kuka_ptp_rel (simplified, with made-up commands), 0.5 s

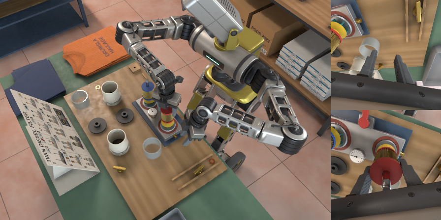R joints 107 19 -96 107 106 -85 65, 361 -15 171, -1 0 -100, -37 93 0, 57. L joints 110 53 -97 124 -87 74 -141, 410 142 194, 29 -19 -94, 55 84 0, 36. Torso joints 343. Base. Camera 849 550 1262, -37 -43 -82, -74 67 -2

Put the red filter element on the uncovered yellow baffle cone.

R: PTP_REL {A1 -0.88, A2 -0.05, A3 -0.73, A4 0.32, A5 -1.13, A6 0.80, A7 0.27}
R: GRIP(49.6)
L: PTP_REL {A1 -0.02, A2 -0.03, A3 0.00, A4 -0.07, A5 0.02, A6 0.00, A7 -0.05}
